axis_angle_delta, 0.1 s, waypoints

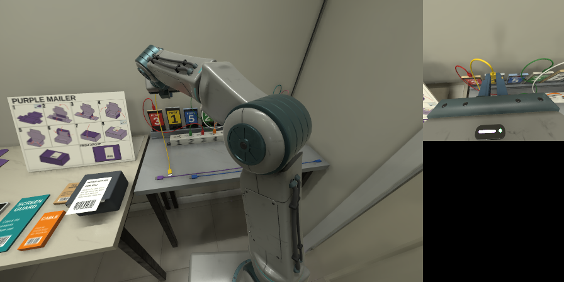R 615 313 252, 77 10 -63, 15 -99 2, 11. Head -2 38. Camera 10 147 464, 79 -3 -61, -3 -100 0

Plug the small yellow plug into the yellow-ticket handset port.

position: 3.6 0.3 -4.6; rotation: 0.55 -0.60 -0.58 1.7; gripper: 0.0
head: -0.2 -0.5
